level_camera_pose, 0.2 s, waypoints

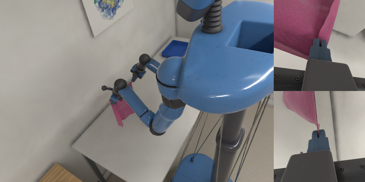R -180 962 1160, -47 86 20, -72 -50 48, 2. L -314 966 959, -41 87 28, -40 10 -91, 2. Base. Camera 2086, -11 68 73, 99 16 0
R455741540453586520428450548002 L422741490459587528460510409002 B500500500

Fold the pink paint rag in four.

R450741543453586520428449548000 L417745493459587528461510409000
